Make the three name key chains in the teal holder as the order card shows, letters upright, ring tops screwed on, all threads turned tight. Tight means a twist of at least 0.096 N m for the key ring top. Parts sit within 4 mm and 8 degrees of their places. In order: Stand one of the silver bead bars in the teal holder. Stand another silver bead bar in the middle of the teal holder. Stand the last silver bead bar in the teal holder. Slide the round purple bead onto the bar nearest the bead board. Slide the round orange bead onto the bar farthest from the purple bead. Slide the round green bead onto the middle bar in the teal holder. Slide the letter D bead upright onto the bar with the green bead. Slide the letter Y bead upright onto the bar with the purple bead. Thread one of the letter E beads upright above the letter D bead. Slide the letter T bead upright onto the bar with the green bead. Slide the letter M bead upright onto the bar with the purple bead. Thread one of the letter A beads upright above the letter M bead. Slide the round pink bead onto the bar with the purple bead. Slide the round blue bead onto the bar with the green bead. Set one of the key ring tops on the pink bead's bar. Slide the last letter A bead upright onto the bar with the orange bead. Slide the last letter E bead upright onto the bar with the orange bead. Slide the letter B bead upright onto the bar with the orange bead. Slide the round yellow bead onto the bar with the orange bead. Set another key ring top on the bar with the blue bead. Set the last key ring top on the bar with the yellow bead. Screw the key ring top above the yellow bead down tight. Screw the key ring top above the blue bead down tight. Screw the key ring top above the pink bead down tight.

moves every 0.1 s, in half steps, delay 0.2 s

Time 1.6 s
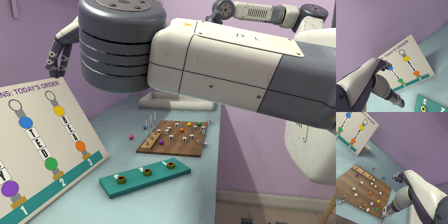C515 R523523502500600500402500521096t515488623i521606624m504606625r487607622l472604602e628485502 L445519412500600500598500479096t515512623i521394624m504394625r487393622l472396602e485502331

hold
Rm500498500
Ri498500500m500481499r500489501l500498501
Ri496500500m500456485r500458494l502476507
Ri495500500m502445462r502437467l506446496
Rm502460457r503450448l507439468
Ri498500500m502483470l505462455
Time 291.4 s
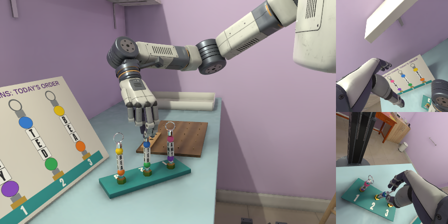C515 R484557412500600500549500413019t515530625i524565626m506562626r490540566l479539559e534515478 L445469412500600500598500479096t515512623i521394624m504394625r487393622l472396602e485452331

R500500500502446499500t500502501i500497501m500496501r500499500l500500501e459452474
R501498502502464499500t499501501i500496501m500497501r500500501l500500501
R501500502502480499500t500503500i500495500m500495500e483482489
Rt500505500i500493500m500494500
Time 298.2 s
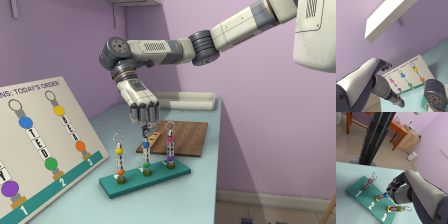C515 R484558412501600500563500422000t515545623i524550624m505551624r491540561l479540555e528508476 L445469412500600500598500479096t515512623i521394624m504394625r487393622l472396602e485452331

R500498500500540500500l500501498
R498498501501538502500t506525487r500501498l500501498
R499498503501538502500
R501498502503540501500e525498527
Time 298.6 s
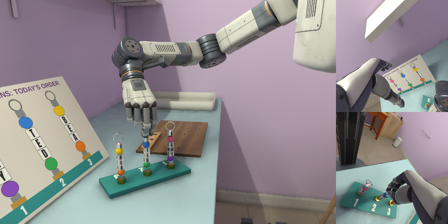C515 R485558412501600499537499407000t514545622i524549624m505551624r490540558l479541553e535510483 L445469412500600500598500479096t515512623i521394624m504394625r487393622l472396602e485452331

R501498502503540501500i495489494m499485491r499501499l500501499
R499498503503540501500
R499500503503538501500
R501500502503538501500t506525487r500502499
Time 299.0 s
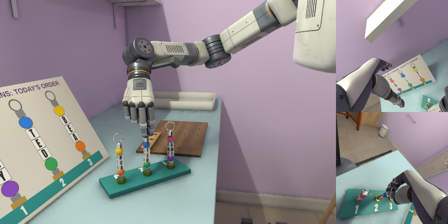C515 R484557412501600499505499400000t514545622i524549624m506552625r490541557l478542551e540511488 L445469412500600500598500479096t515512623i521394624m504394625r487393622l472396602e485452331

R501500502503540501500
R501500502502540499500
R501500502502540499500
R501500502502538499500t508525487i496490495m497482489
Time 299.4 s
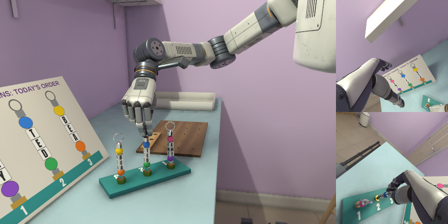C515 R484557412500600499477499403000t513545622i524548623m507553625r490543556l478542551e545512492 L445469412500600500598500479096t515512623i521394624m504394625r487393622l472396602e485452331

R501500502503526501500
hold
Rt510524488m497480488
hold
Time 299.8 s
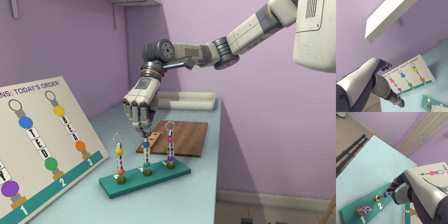C515 R484557411500600498456498410000t512545622i521548623m508554625r490543556l478542551e549513494 L445469412500600500598500479096t515512623i521394624m504394625r487393622l472396602e485452331

hold
hold
R499500503504498499500t507514494i500494497m499488494
R499500503504494499500t501501500i500499500m500499500
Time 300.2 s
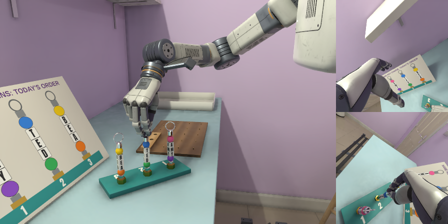C515 R484557411500600498457498410000t512545622i521548623m507554625r490543556l478542551e549513494 L445469412500600500598500479096t515512623i521394624m504394625r487393622l472396602e485452331

R500500500502492499500t500498500i500502500m500502500
R500500500502490499500t499496500i500504500m500504500
R500502500502488499500t501491500i501510500m500510499r500499502l500499501
R498502501500486500500t503480501i500518502m500518500r500498504l500498504
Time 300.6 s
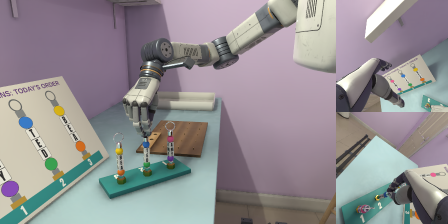C515 R484557412500600499460499408000t511543623i522549624m507555626r490543556l478542551e548512494 L445469412500600500598500479096t515512623i521394624m504394625r487393622l472396602e485452331

R500500500500484500500t505478501i501516502m500518499r500497505l501497504
R500498500500480500500t503488501i501511501m499508500r500499506l501499505
R500500500500474500500t501498500m499500500
R500500500500472500500t500502501m499497501r500500504l500500503
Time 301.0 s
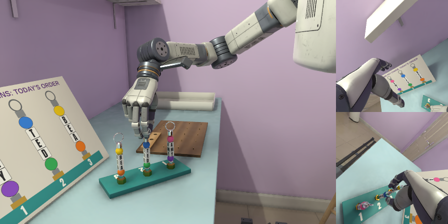C515 R484557412500600500470500405029t514525624i522566625m507572625r490541559l478540554e547512493 L445469412500600500598500479096t515512623i521394624m504394625r487393622l472396602e485452331

R500500500500476500500l500499502
R500500500500482500500m500499500r500500502l500500502
R500498500500490500500
Rr500500501
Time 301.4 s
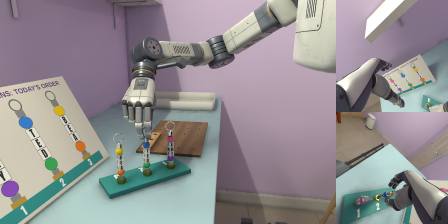C515 R484557412500600500490500400033t515523625i523570625m506571625r490540565l478539558e544512491 L445469412500600500598500479096t515512623i521394624m504394625r487393622l472396602e485452331

R500500500
hold
hold
R501476502e494484506
R506450504500498500500e491472512
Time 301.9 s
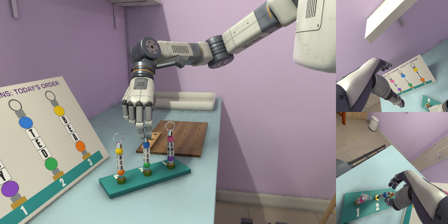C515 R484557412500600500493500400033t515523625i523570625m506571625r490540566l478539559e543511490 L445469412500600500598500479096t515512623i521394624m504394625r487393622l472396602e485452331

R517430511500496500500
R533428520500496500500
R553462534500494500500
R564502543501494497500
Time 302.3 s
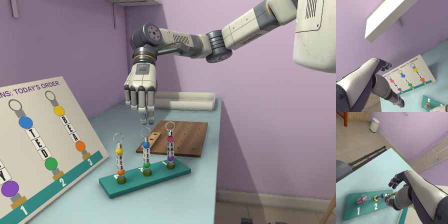C515 R487546413500600500495500400033t515523625i523570625m506571625r490540566l478539559e543507493 L445469412500600500598500479096t515512623i521394624m504394625r487393622l472396602e485452331

R553528534501496497500
R533532522
R516522509500498500500
hold
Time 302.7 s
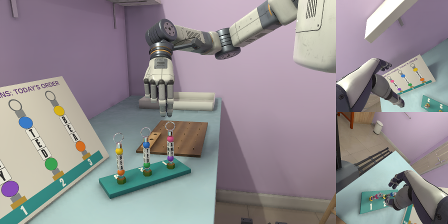C515 R497545420500600500498500400033t515523625i523570625m506571625r490540566l478539559e552505501 L445469412500600500598500479096t515512623i521394624m504394625r487393622l472396602e485452331

R500500500
hold
hold
hold
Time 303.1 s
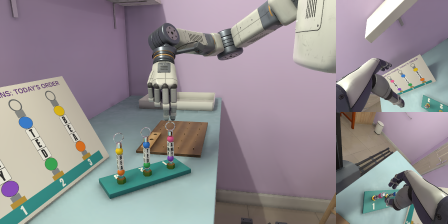C515 R499548422500600500499500400033t515523625i523570625m506571625r490540566l478539559e555505502 L445469412500600500598500479096t515512623i521394624m504394625r487393622l472396602e485452331

hold
hold
R499512498t500506500i500496500m500490500
R499524498499502498500
R500530500t500506500i500496500m500495500
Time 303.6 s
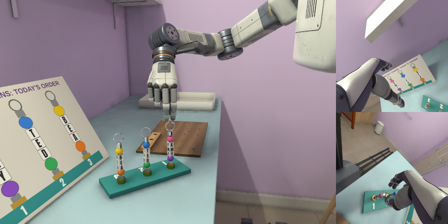C515 R500548422500600500499500400033t515523625i523570625m506571625r490540566l478539559e555505502 L445469412500600500598500479096t515512623i521394624m504394625r487393622l472396602e485452331

R500528500t500505500i500496500m500498500
R502526499i500496500
R502522499t500505500i500496500m500495500
R500514500t500506500i500496500m500495500
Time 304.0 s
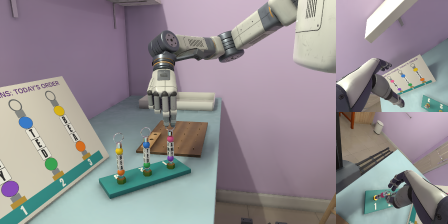C515 R499554422501600500498500400019t515530625i523565625m506563625r490540566l478539559e555507501 L445469412500600500598500479096t515512623i521394624m504394625r487393622l472396602e485452331

Rt500506500i500496500m500495500
Rt500506500i500495500m500495500
Rt500506500i500495500m500495500
R500500500500502500500t500506500i500495500m500495500
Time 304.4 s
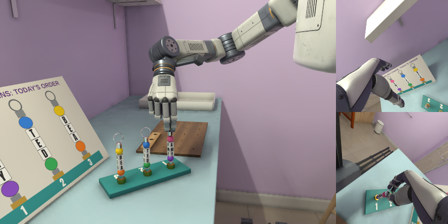C515 R500557421501600500498500400008t515536625i523560625m506557625r490540566l478539559e556509501 L445469412500600500598500479096t515512623i521394624m504394625r487393622l472396602e485452331

R500500500500508500500i500495500m500496500
R500500500500534500500i500495500
R501500502501562502500t500505498i500498499m500497498
R503500501501582502500t501513495i499496498m499493496r500500497l501500498
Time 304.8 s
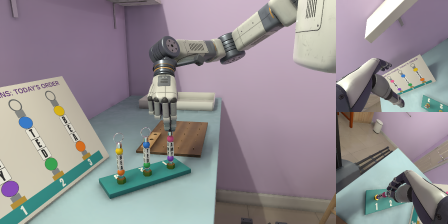C515 R500557421501600500495500400000t515542625i524554626m507553626r490540566l478539559e556509501 L445469412500600500598500479096t515512623i521394624m504394625r487393622l472396602e485452331

R502500499500592500500t502520491i498494496m499490494e548528504
R500498500500596500500t502521491i498492496m499489494r500500497l501500497
R500498500500598500500r500500497
R499498498501600502500l501500498
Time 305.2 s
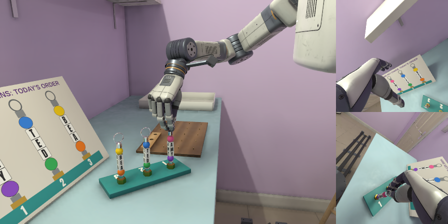C515 R500557422501600500443501418000t515544624i523553625m507552626r490540564l479539558e565511504 L445469412500600500598500479096t515512623i521394624m504394625r487393622l472396602e485452331

R499500498503600501500r500500497l500500498
R500500500502602499500r500500497l500500498
R500500500502602499500l500500498
R501498497502594499500r500501497l500501498
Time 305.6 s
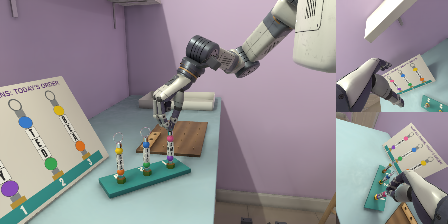C515 R499557422500600499403500476000t516545624i524552624m508552625r490540561l479540555e569523496 L445469412500600500598500479096t515512623i521394624m504394625r487393622l472396602e485452331

R501498497504584499500t501516493i498493497m497492495r500501499l500500499
R501500497504552499500t500505498i499498500m498496498r500500503l500500503
R502500499501516497500t499494501i500505501m499503500l500499503
R503500501501492497500t500487500i501511500m500510500
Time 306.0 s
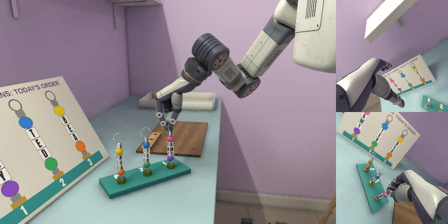C515 R499557422500600499410500544000t516545624i524553625m508552625r490541558l479540553e563537478 L445469412500600500598500479096t515512623i521394624m504394625r487393622l472396602e485452331

R501500502502478499500t500477500i502519500m500518500r500500502l500500502
R500500500500458500500t500483500i500513500r500500502
R500500500500436500500i499507500r500500502e523458568
R500500500500416500500m499503500r500500502l500500502
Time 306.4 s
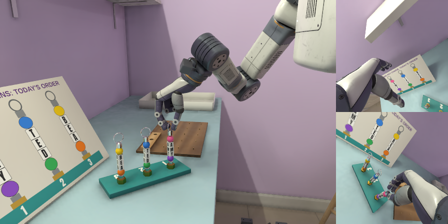C515 R500557422500600500410500544015t515532624i524564625m507562625r490540562l478539556e563537477 L445469412500600500598500479096t515512623i521394624m504394625r487393622l472396602e485452331

R500500500499402498500r500500502
R500500500497394499500r500500502
R501500502497390499500l501500501
R501498502496394501500e490418555
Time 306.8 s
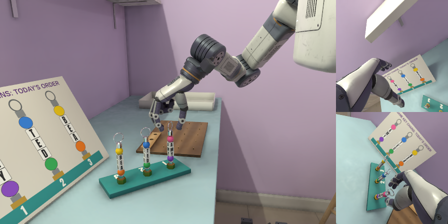C515 R500557421501600501401501487033t515523624i523570625m506571625r490540564l478539558e567526493 L445469412500600500598500479096t515512623i521394624m504394625r487393622l472396602e485452331

R498498501496402501500
R496498501497406499500
R498498501497404499500
R500498500497402499500t500505500i500494500m500495500
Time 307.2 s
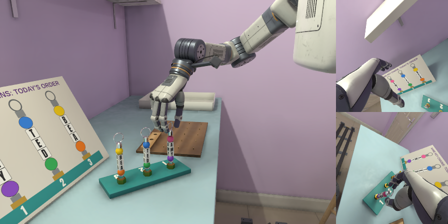C515 R500557422500600501438501422033t515522624i523570625m506571625r490540566l479539559e566511504 L445469412500600500598500479096t515512623i521394624m504394625r487393622l472396602e485452331

R499500498497394499500i500491500
R499500498497390499500t500505500i500496500m500495500
R499500498497392499500t500504500i500496500m500495500
R499500498499400498500t500504500m500495500
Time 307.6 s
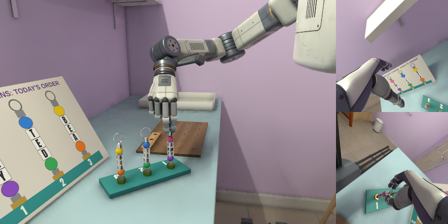C515 R500557422500600501496501400028t515525624i523567625m506569625r490540566l479539559e554508500 L445469412500600500598500479096t515512623i521394624m504394625r487393622l472396602e485452331

R499498498502416499500t499500500i500501500m501500500
R502498499502436499500t500505499i500498500m500498499
R502500499500456500500t500505500i500496500m500495500
R500500500500474500500t500504500m500495500
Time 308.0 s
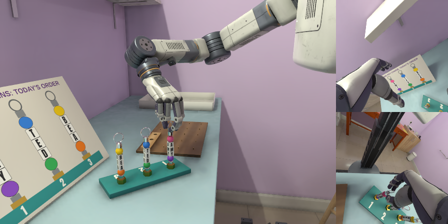C515 R499557421500600500571500429018t515530624i523562625m506563625r490540566l479539559e539508489 L445469412500600500598500479096t515512623i521394624m504394625r487393622l472396602e485452331

R500500500502488499500t500503500i500495500m500496500
R500500500t500504500i500495500m500495500
Ri500495500
R500500500500510500500t500504500i500495500m500495500
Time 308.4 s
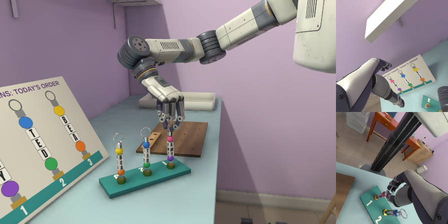C515 R500557422500600500585500447009t515534624i523558625m506558625r490540566l479539559e535507486 L445469412500600500598500479096t515512623i521394624m504394625r487393622l472396602e485452331

R500500500500542500500t500504500i500495500m500495500e524498525
R500500500500574500500t500504500
R501500502500596500500m500499500
R501500502500608500500t501508497i499496498m499495497
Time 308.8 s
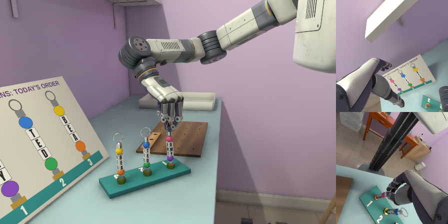C515 R499557421500600500581500441000t515538624i524553626m506553625r490540566l479539559e537507488 L445469412500600500598500479096t515512623i521394624m504394625r487393622l472396602e485452331

R501500502500612500500t502515494i498493497m499492495r500500497l500500498
R501500502499612503500t503520491i497491496m499489494
R500500500499610503500t503518492r500500497l501500497e577506536
R501498497498606501500m499490495r500500497e575542507
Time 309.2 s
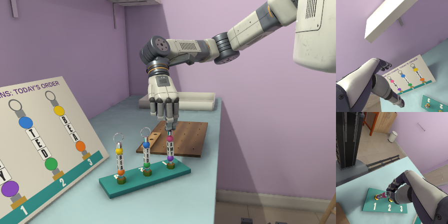C515 R500557422501600501513501401000t515542624i523549625m506552625r490540565l479539559e552508499 L445469412500600500598500479096t515512623i521394624m504394625r487393622l472396602e485452331

R501498497500608500500i498490496l501500498e575586473
R501500502503612501500r500500497l500500498e563596452
R499500503503614501500l500500498
R498498501503614501500r499500497l500500498
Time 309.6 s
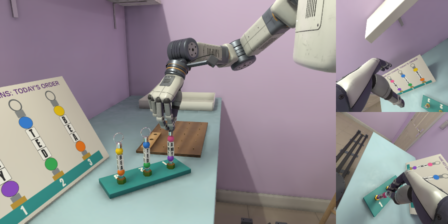C515 R500557421502600500438501421000t515543623i523550625m506551625r491540561l480539556e568517500 L445469412500600500598500479096t515512623i521394624m504394625r487393622l472396602e485452331

R500498500503614501500l500501498
R500498500503612501500r500501498
R500498500503604501500l500501499
R501498497502586499500
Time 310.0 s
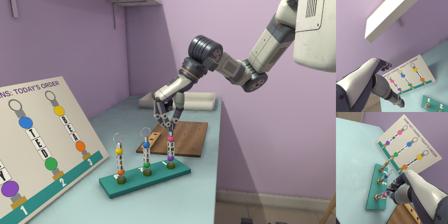C515 R500557421501600499401501483000t515543623i523549625m506551625r490540558l479540553e573534486 L445469412500600500598500479096t515512623i521394624m504394625r487393622l472396602e485452331

R503498497502552499500r499501499l500501499
hold
R501498502502504499500r499501499
Rr500502499
